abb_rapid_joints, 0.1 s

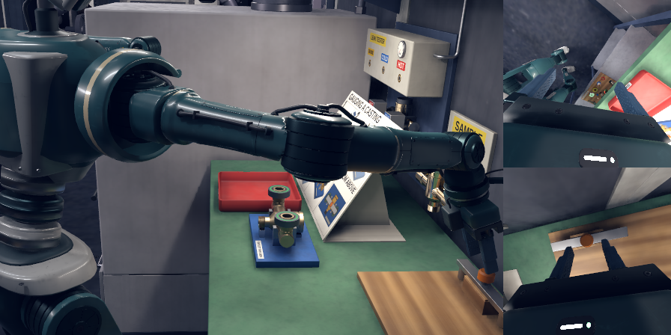R joints 92 85 -102 72 -99 63 -144, 430 -677 105, 25 -25 -93, -71 -71 0, 53. L joints 94 49 -88 122 -85 94 -44, 370 170 174, -2 1 -100, 89 -46 -2, 110. Torso joints 437. Base. Camera -455 -892 545, 72 61 -33, 65 -76 3
T_ROB_R: MoveAbsJ [92.0,85.3,-102.2,72.2,-98.9,62.8,-144.4], vmax, fine, tool0;
T_ROB_R: g_MoveTo 52.5;
T_ROB_L: MoveAbsJ [93.6,48.9,-87.9,121.9,-84.7,93.7,-44.3], vmax, fine, tool0;
T_ROB_L: g_MoveTo 110.0;
Set_torso [436.5];
Set_base [0.0,0.0,0.0];

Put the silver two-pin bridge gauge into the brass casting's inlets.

T_ROB_R: MoveAbsJ [89.1,83.2,-103.3,68.7,-96.9,58.9,-145.3], vmax, fine, tool0;
